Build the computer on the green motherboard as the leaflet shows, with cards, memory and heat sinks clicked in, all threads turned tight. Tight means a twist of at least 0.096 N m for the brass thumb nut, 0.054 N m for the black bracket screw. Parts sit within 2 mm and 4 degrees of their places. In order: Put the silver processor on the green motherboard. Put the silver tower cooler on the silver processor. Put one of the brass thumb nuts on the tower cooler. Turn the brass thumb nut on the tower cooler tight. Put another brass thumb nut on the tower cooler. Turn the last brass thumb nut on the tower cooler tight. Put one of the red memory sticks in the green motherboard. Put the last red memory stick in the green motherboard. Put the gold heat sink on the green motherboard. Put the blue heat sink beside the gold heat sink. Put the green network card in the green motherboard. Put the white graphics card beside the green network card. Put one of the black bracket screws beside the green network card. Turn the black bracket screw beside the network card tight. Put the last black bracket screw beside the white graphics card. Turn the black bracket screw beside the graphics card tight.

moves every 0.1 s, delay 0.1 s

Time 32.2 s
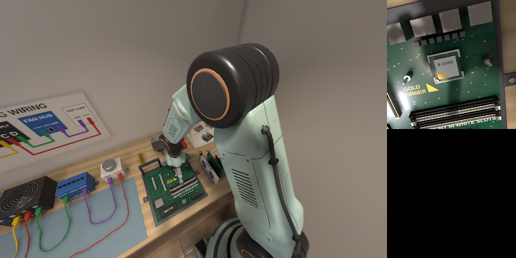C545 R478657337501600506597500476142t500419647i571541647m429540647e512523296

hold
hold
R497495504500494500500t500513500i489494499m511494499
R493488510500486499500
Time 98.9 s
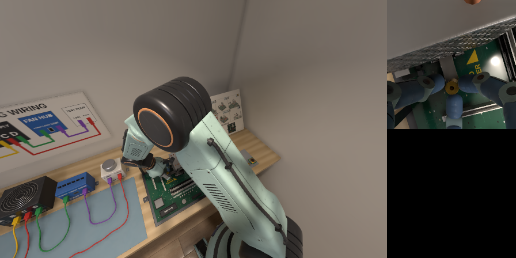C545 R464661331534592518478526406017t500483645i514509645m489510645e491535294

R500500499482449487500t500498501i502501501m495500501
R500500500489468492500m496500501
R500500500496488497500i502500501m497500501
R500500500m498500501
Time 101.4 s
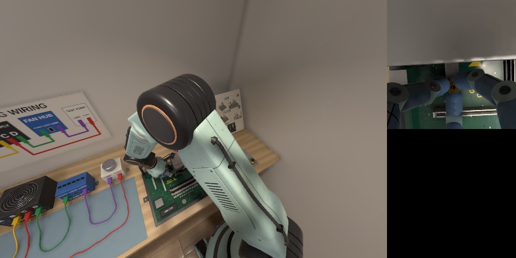C545 R464661331529594516491519402007t500489645i514503646m494507644e492534295

R501499499505515502500
R501499499504514502500i461489470m522478478
R501499499504514502500m521476478
R501499499505514501500
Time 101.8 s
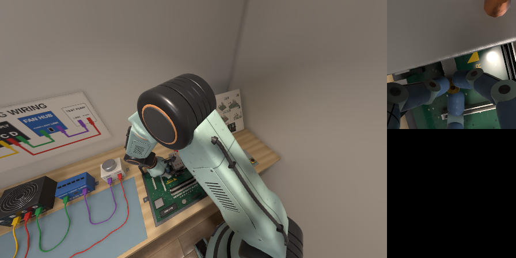C545 R464661331529594516470524408008t500489645i515501646m495509644e492534295

R500499499505514501500t501524484i460491470m520474478
Rt501524484i461493471m521473477
R499501499501503500500t501524484i462495472m522471475
Rt500517488i470492476m528480473
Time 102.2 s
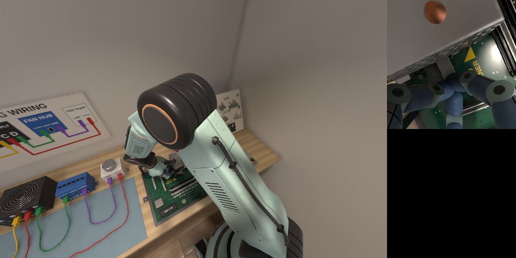C545 R464660331530594516456528415002t500494642i510496643m493508645e492534295

hold
hold
R499503500501500498500t500515490i474490480m525482477
R498503500502500497500t500504497i487497491m513489489
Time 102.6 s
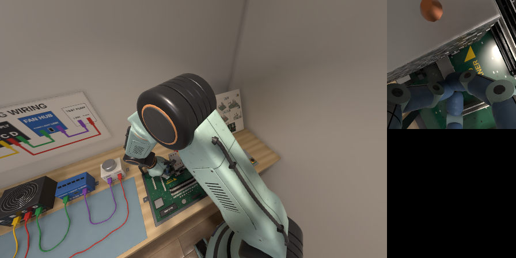C545 R464660331530594516456529415002t500494642i510496643m493509645e492534295

Rt500491503i503506501m496498499
R499502500499495498500t500487504i509510503m490502501
R500502500492477494500t500485505m487503503
R500502500485457490500t500487505i507509504m490503503
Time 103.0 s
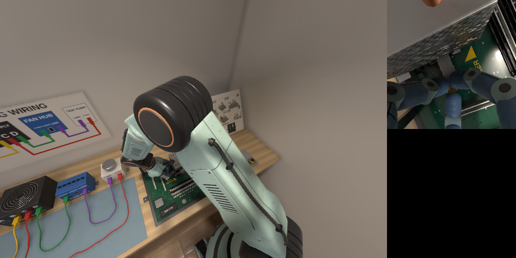C545 R464661331533592518462531413014t500485645i515500644m488508645e491535294

R499501500481447487500t500496501i501509502m496501501
R499500500482450487500t500501500i499506501m500500501
R499500500489469492500t500503499m501500500
R500500500496489497500i499500500
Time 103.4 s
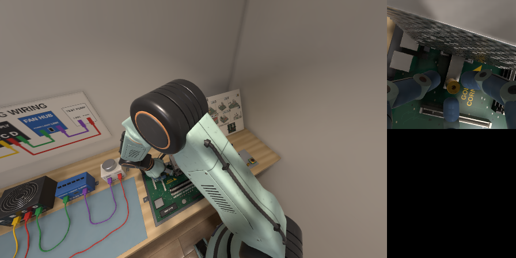C545 R463661331537591519533507406026t500478647i518510647m482510647e489536294

hold
hold
R501500500498500504500t500505500i495497500m505497500
R502500500496500508500
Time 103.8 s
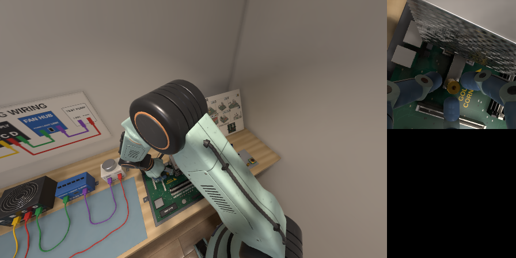C545 R464661331536591519537505407024t500480647i517510647m483510647e489536294

R502499501t500505500i495497500m505497500
Rt500505500i494497499m505497499
Rt500505500m505497499
Rt500502498i495497497m505497497
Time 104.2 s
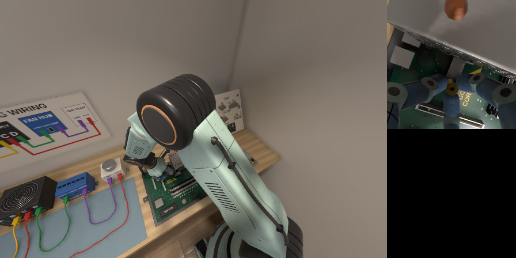C545 R464661331530594516537504407012t500487647i512507648m488507647e492534295

Rt500512493i482489488m517490489
R500500500500501501500t500520486i471483477m527485479
R499500500502506501500t500517490i475485481m523487483
R499500500504511502500m522488484
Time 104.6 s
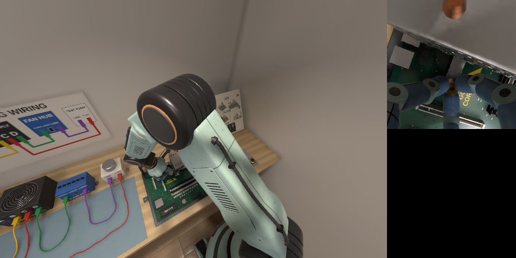C545 R464661331530594516535505406007t500489645i511507647m490505645e492534295

R500499500504513502500i475485481
R500499500504514502500t500518490i473485479m522488484
R500499500504514502500t500516491i474486481m521488486
R500499500505514502500i473487481
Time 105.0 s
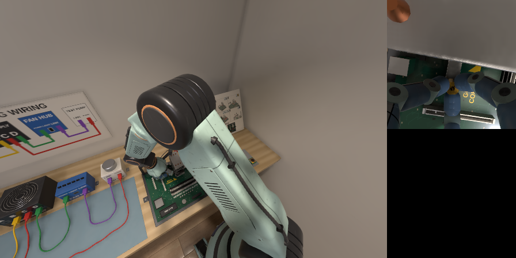C545 R464661331530594516516511402007t500489645i512505647m492506645e492534295

R500499500505513502500t500518489i471487479m521486484
R500499500504513502500t500520487i467486475m523484481
R500499500504514502500t500523485i464485471m525482478
R501499500505515502500t500524484i462485469m525481477
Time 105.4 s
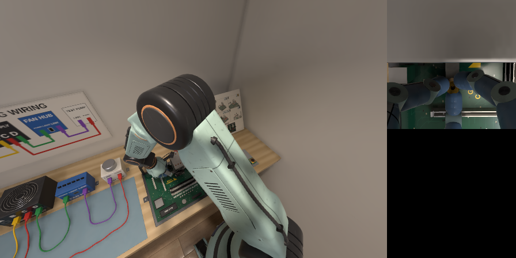C545 R464661331530594516496518402007t500489645i514503647m494507645e492534295

R501499499505514502500t501524484i462486469m524480477
R501499499505513502500t501524484i462488470m524479477
R501499499504514502500
R501499499504514502500t501524484i461490469m522477477
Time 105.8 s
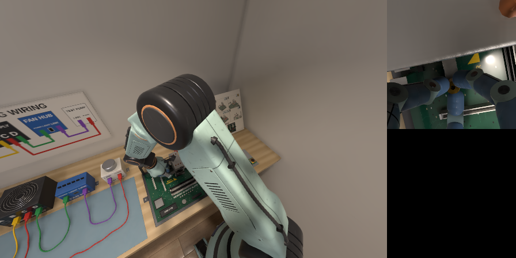C545 R464661331530594516475524406008t500489645i514502647m495509645e492534295

R501499499505514502500t501524484i460490468m522476477
R500499498505513501500
R500500499503508500500t501524484i460492469m522473476
R499500499501503500500t501524485i460494470
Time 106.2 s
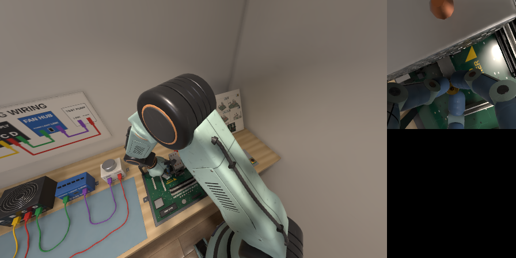C545 R464661331530594516457528414008t500489645i514500646m494510645e492534295

Rt502524485m521471476
Rt502524485i459495470
Rt502524484i459495469m520470475
Rt502524484i459495469
Rt501519489i466493476m519476481
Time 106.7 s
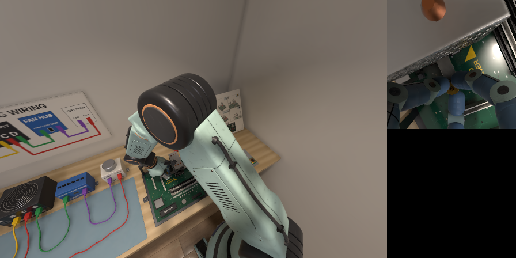C545 R464661331529594516456528415008t500489645i513502646m494510645e492534295

R499500499501500497500t500507497i490494495m506493496
R501502498501500496500t500497501i519496508m498510503
R501503498501500497500t500489503i524506510m493517505
R502504499499496497500t500488503m491510504
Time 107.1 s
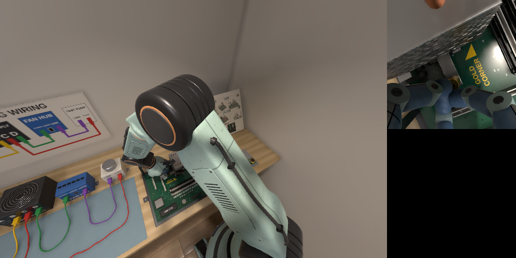C545 R463660331532593517456530415001t500491644i497507640m491496643e492534294

R503503500492477494500t500489503i519505506m494507502
R501501501485457490500t500494501i512500502m497504500
R499500500482448487500t500499500i504499500m499503500
R499500499483451488500t500502499
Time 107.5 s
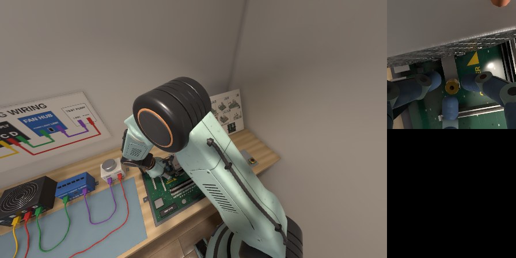C545 R464661331534592518489523403025t500478647i517511647m483509646e490535294

R499500500489468492500t500502500
Ri499500500
R500500500
R500500500500500500500
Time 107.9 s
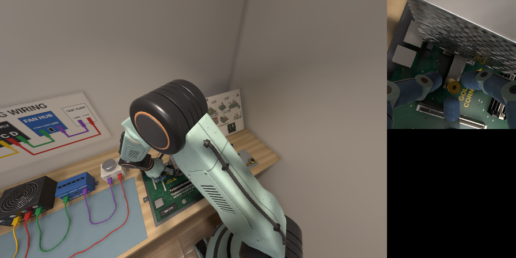C545 R463661331537591520537505407024t500480647i518510647m483510646e489536294

hold
hold
R501500500498500504500t500506500i496497500m503498500
R502500500496500507500
R502499501497500506500t500506500i496497500m504498500
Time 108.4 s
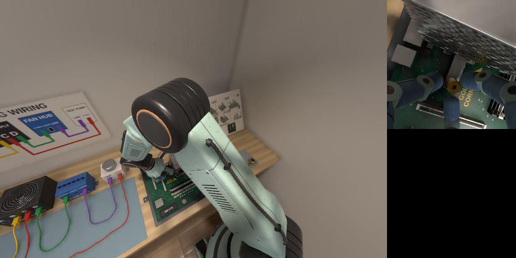C545 R464661331533593518537505407020t500483647i516509647m484509646e490536294

Rt500506500i495498500m504498500
Ri495498500m504498500
Rt500501499i499500499m504498500
Rt500506497i492495496m506496497
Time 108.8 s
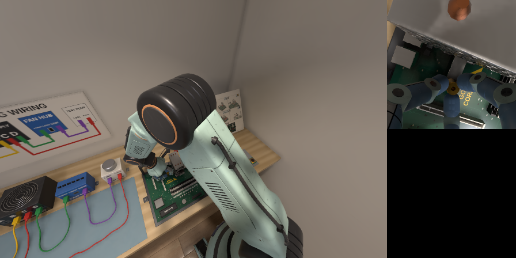C545 R464661331530594516537504407011t500488647i513508648m488507647e492534295

R500501500500501500500t500517491i479488486m517489488
R500501500502506501500t500521488i474485482m522487483
R500500499504511502500i475485482m522488484
R500500499504513502500i475484481
R500500499504514502500t500521487i473484480m522488484
